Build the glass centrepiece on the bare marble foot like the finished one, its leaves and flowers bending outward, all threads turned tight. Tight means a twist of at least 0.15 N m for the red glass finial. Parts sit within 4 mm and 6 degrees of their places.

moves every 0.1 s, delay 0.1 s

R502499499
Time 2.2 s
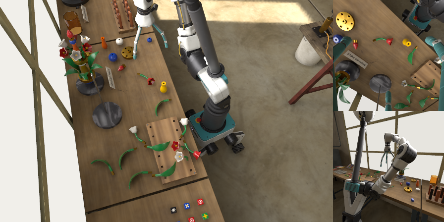C560 R483743480500600500544500410175t500404700i583548700m417548700e522706554

R502497500
R503494500e506494500
R504488501500500501500e512487499
R505483501e517479499
R505478500e516474498
R503474500e514470497
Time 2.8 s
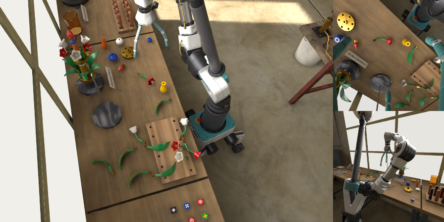C560 R484740481500600500544500410175t500404700i583548700m417548700e526703553

R502470500e509470498
R503466500500500501500e504471499
R502469500e500473501
R502470499e499474502
R501472499e499474502
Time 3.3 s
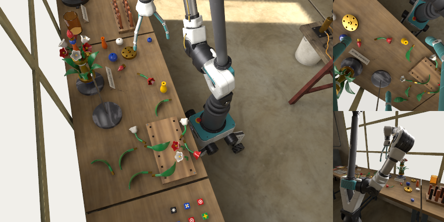C560 R485728481499600500544500410175t500404700i583548700m417548700e530690552

R501472499e499474502
R501474499e499474502
R501474499e498475502
R501474499e498475502
R501473499e498475502
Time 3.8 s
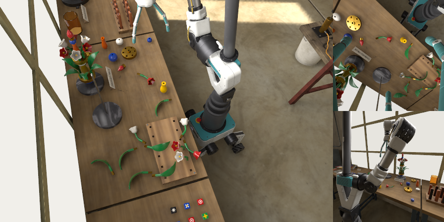C560 R485717481499600500544500410175t500404700i583548700m417548700e531678551

R501472499e498475502
R501472499e498475502
R501473499e498475502
R501473499e498475502
R501472499e498475501
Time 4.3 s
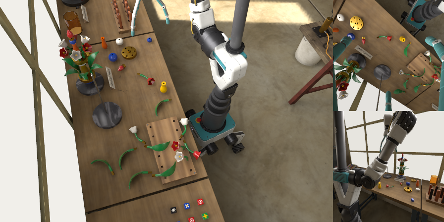C560 R484705481499600500544500410175t500404700i583548700m417548700e531666551

R501473499e498476501
R501474499500500500500e498477502
R501475499e497477502
R501473499e497476501
R501473499e497476501
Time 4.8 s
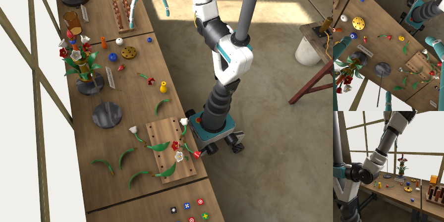C560 R484694481499600500544500410175t500404700i583548700m417548700e530655551

R501474499500500500500e498476501
R501475499e497477501
R501476499e497477502
R501475499e497477502
R501474498500500500500e498476501
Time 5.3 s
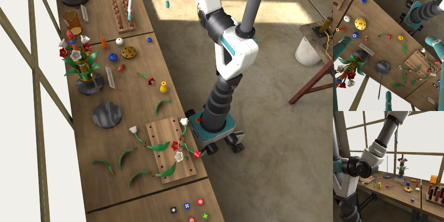C560 R484684481499600500544500410175t500404700i583548700m417548700e530645550

R501474498e497476501
R501474498e497476502
R501477499e497476504
R501481500e497479504
R501486500500500500500e498485504
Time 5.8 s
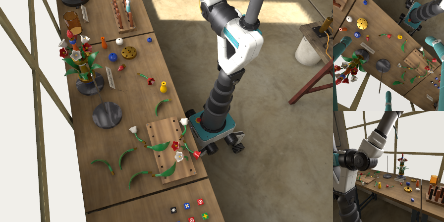C560 R483673480500600500544500410175t500404700i583548700m417548700e529634550

R501492499e498493503
hold
hold
R502498499500500500500
hold
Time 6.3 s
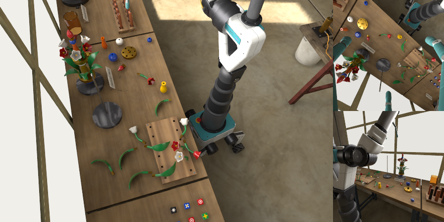C560 R483670480500600500544500410175t500404700i583548700m417548700e529630551

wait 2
B499500503
B497499510
B493498519
B489497530
B486497540
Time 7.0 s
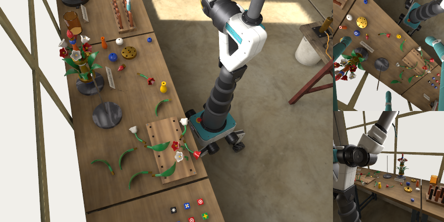C560 R484670478500600500546500411175t500404700i583548700m417548700e528630550

B483496549
B480495557
B478493564
B476493571
B474492576
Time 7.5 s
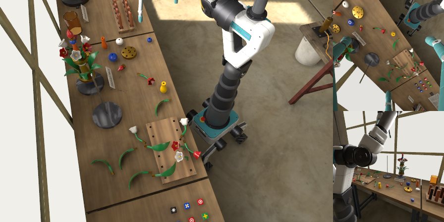C560 R493670463500600500563500423175t500404700i583548700m417548700e522630543

B473492580
B472491583
B471491584
B471491585
B471492584
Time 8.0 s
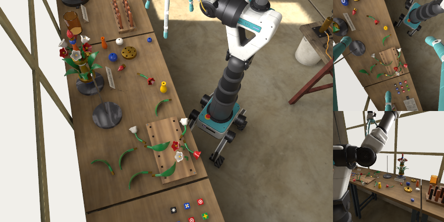C560 R510670445500600500583500444175t500404700i583548700m417548700e515630530

B472492581
B473492577
B476492573
B477493568
B479494560
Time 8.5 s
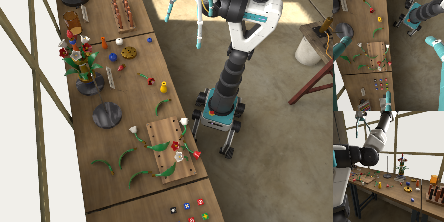C560 R531670433500600500595500470175t500404700i583548700m417548700e512630516

B482496552
B486496544
B488497535
B491498524
B495499514
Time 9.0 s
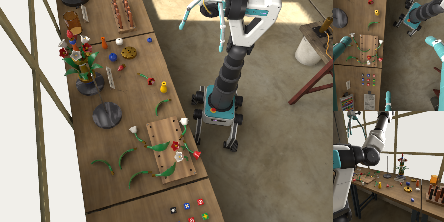C560 R545670429500600500599500486175t500404700i583548700m417548700e512629507

hold
hold
hold
hold
hold
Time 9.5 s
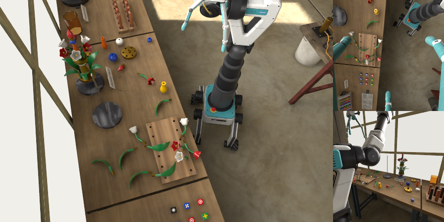C560 R546670429500600500599500488175t500404700i583548700m417548700e512630505

hold
R501498515496497496500t500501500i499499500m501499500
R500498531492493491500t500507500i494497500m506497500
R498497551487488485500t500512500i490494500m510494500
R497497565483484482500t500511500i490495500m510495500e434557557
R498499575480481478500t500511500i491495500m509495500e426579557
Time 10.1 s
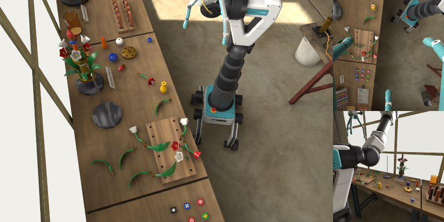C560 R546670436509599493599491494165t500411700i577544700m423544700e504635515

R500501580477479477500t500511500i491495500m510495500e426600548
R502503582475477476500t500511500i491494500m509494500e432615533
R504504581474476477500t500511500i491494500m509494500e443621509
R504506577474475478500t500511500i491494500m509494500
R503509574475474479500t500511500i490495500m510495500
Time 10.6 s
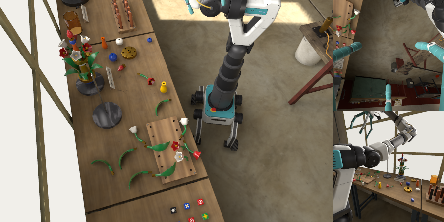C560 R548669468546583468588464532130t500429700i562536700m438536700e474675534

R500511571475473480500t500511500i490495500m510495500
R497514569474473481500t500511500i490495500m510495500
R493517565474472482500t500511500i490494500m510494500
R490521563474471482500t500511500i490494500m510494500
R486524560474470484500t500511500i490494500m510494500
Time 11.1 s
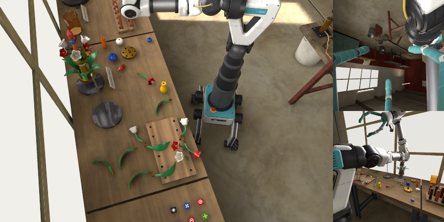C560 R549672495577553464559463571098t500445700i549528700m452528700e466720517

R482527557474470485500t500504499i495497499m505497499
R478529553473470487500t500514498i482490497m518490497
R476532550473469488500t500502500i497498500m502498500
R473534545473469490500t500510499i489493499m511493499
R471536541472468492500t500495501i507504501m493504501
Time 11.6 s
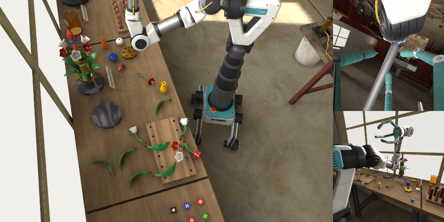C560 R542682523598520490511493599057t500463699i529517698m471517698e477748492

R468538537471468494500
R465539533471468496500i507504501m493504501
R462541529471469498500
R460541525470470499500e525490455
R458542521469470501500
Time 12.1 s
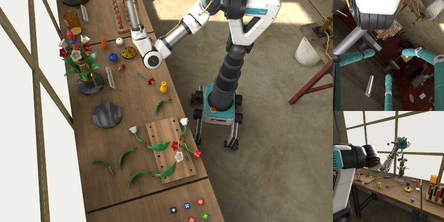C560 R528698541595514529468535588070t500459699i536521699m464521699e491756470

R457543517468470503500
R455544513468471505500
R454544511468472506500
R452544508467473507500e506462474
R451545505467473508500e503458478
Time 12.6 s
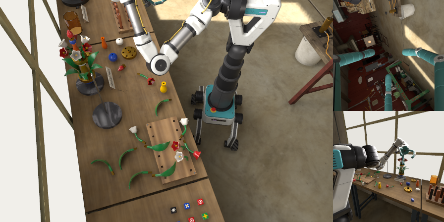C560 R507718550576537554437565543070t500459699i536521699m464521699e499746454

R450546501466474509500
R449547499466474511500
R447548496466475512500
R446549494466476513500
R445550491467477515500
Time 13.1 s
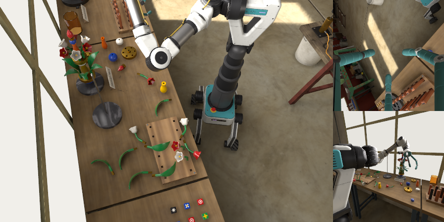C560 R483741550548572551424563483070t500459699i536521699m464521699e499728447

R445552488467478516500
R445553485468480517500
R446553482468481518500
R446554479469482519500
R447554476471483520500
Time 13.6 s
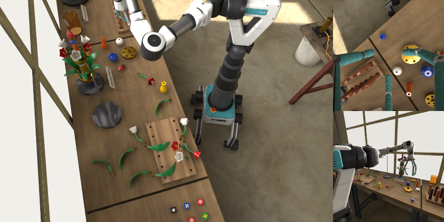C560 R457765542517596520427526437070t500459699i536521699m464521699e493711450

R448554473472485521500
R450554471474487522500
R457552473477490520500
R466549477482493517500
R480543486489496511500
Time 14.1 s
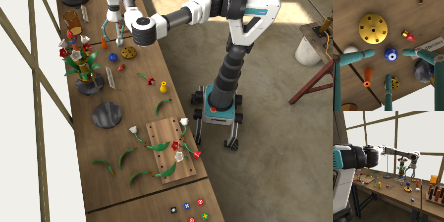C560 R432789527489597480443477421070t500459699i536521699m464521699e484701462

R491536493495499506500
R499523499
R502511501
hold
hold
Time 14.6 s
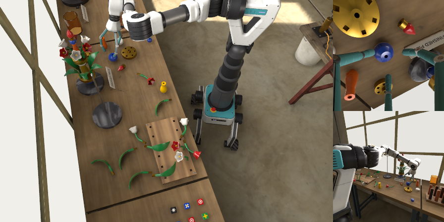C560 R426802523480593470448464423070t500459699i536521699m464521699e481702467

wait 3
R502498501
R502497501e498504503
Re498504503
R502498501
hold
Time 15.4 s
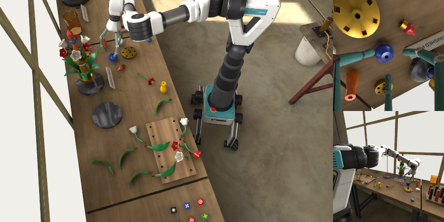C560 R426803523480593471448465423070t500459699i536521699m464521699e481702467

hold
R500512501
R499525500
R499533500
R500530500
R501519501500500501500
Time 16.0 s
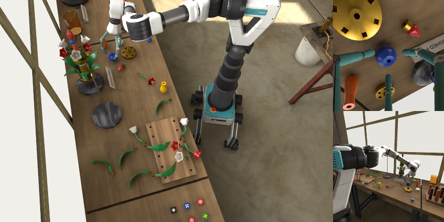C560 R426809523480593470448464422070t500459699i536521699m464521699e479704469

hold
hold
Rt500503500i498499500m502499500
Rt500505500i496498500m504498500
Rt500505500i496498500m504498500
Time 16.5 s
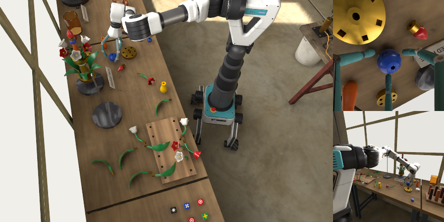C560 R426814523480593470448464422068t500460700i535520699m465520699e479705470

Rt500505500i496498500m504498500
Rt500505500i496497500m504498500
Rt500505500i496497500m504498500
Rt500505500i496497500m504497500
Rt500505500i495498500m504497500
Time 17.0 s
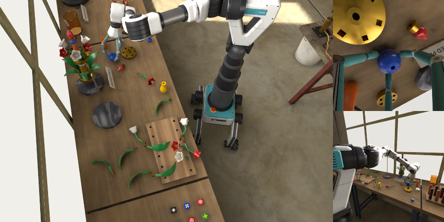C560 R426814523480593470448464422053t500468700i529517700m471517700e479705470

Rt500501500i499500500m504497500
Rt500501500m501500500
Rt500505498i494496498m506497498
Rt500510498i487492497m511494497
Rt500512497i484490496m515492496
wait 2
R502485500500499500500
R503471498
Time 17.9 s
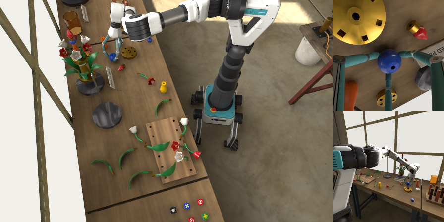C560 R426814523480593470448464422048t500471699i528516699m474515699e479705470

R505452491500497500500
R508440485500496500500e515486479
R510432477500495500500e520486473
R511430472500494500500e523485471
R512430467500494500500e525482472
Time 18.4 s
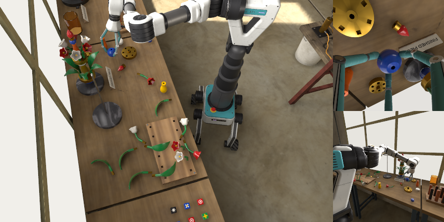C560 R428796518481593470451464420048t500471699i528516699m474515699e484700462

R511431464500494500500e527480473
R511432461500494499500e528479475
R510433458500493499500
R509435456500493499500e531464483
R508437454500493500500e533459486
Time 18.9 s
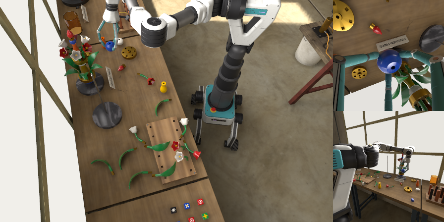C560 R432767502484594469458465416048t500471699i528516699m474515699e497691449

R507438452499493500500e535454490
R506440450499493500500e535455494
R504442447499492500500e532464495
R502444445500492500500e530470496
R501447443500492500500e528469501
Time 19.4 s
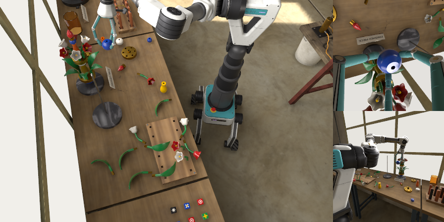C560 R434745483487594468466465412048t500471699i528516699m474515699e514673443

R499450440500492500500e524472503
R497453438499492500500e516480503
R495457436499491500500e508490502
R492465433499491500500e502491505
R489471432499490500500e498488510
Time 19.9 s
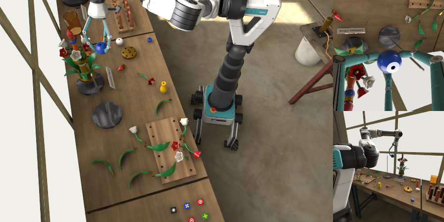C560 R434722455492594467478466409048t500471699i528516699m474515699e525663442

R488480436498491501500e491491511
R488488443498491501500e485499508
R490500457498493501500
R492508470499494501500
R496508485
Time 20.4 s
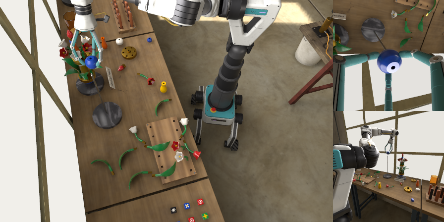C560 R429714430496594466490466407048t500471699i528516699m474515699e524660445

R499503495499498500500
R502499501
Ri485490496
hold
hold
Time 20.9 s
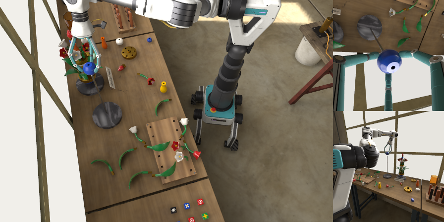C560 R427717424498594465494465407048t500471699i528516699m474515699e522662445

hold
R501501501499500501500
R500504501498500501500
R500506500
R501506501
R501506501
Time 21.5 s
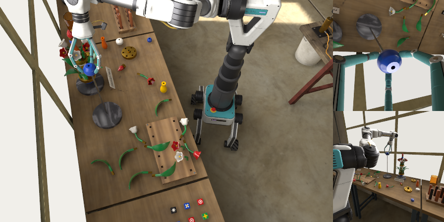C560 R427718424497593464494464407048t500471699i528516699m474515699e522662444

R502506502
R502504501
hold
hold
hold
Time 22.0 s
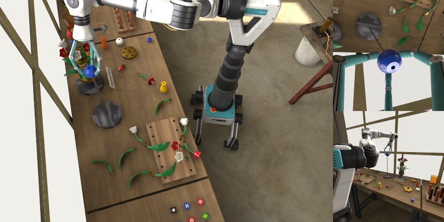C560 R427722424497593463494463407048t500471699i528515699m474515699e522664443

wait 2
R502508502
R502520502
R502536502
R501545501
R502553501
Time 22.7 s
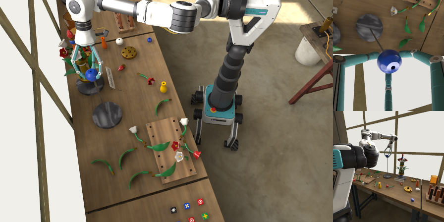C560 R427730424497593463494463407048t500471699i528515699m474515699e523666442

R502556501
R502558502
R502558502
R502559502
R502559501
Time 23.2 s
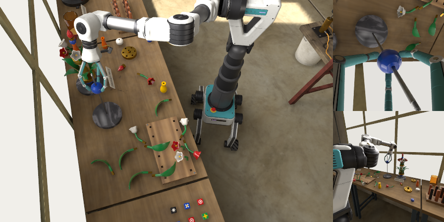C560 R427755424497593463494463407048t500471699i528516699m474515699e522677437

R502559501
R502558501
R502558502
R502558502
R502558502m513494497
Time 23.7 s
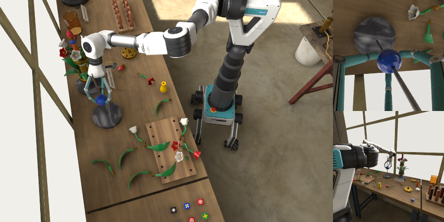C560 R427778424497593463494463407048t500471699i528515699m474515699e519689434

R502555501
R502548501
R502539501
R502527501
R502517501
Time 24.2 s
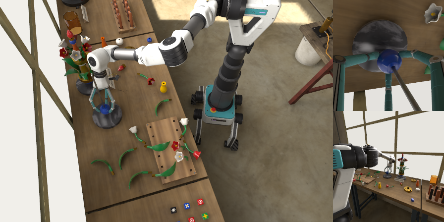C560 R427803424497593463494463407048t500471699i528516699m474515699e516701434

R501507501
R501502501t500508499i488492497m509495498
Rt500503499i496497499m503498499
Rt500499500i501500500m499500500
R502498501t500499500i501501500m499501500
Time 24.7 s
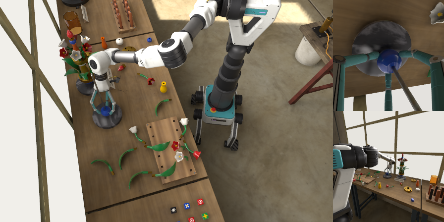C560 R427807424497593463494463407049t500470699i528516699m473515699e515704434

Rt500498500i501501500m498501500
Rt500498500i502501500m498502500
Rt500494500i505503500m495503500
Rt500489500i509505500m491505500
Ri506504500
Rm495503500
hold
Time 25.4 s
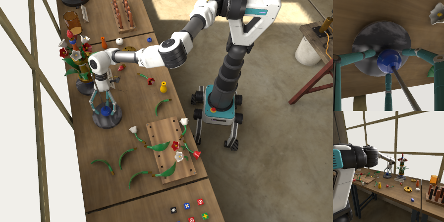C560 R427807424497593463494463407071t500458699i537521700m464520699e515704434

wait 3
R502487503
R502477508
R503469520
R507469534t500497500i502501500m497502500
R518470547t500492500i507504500m493504500
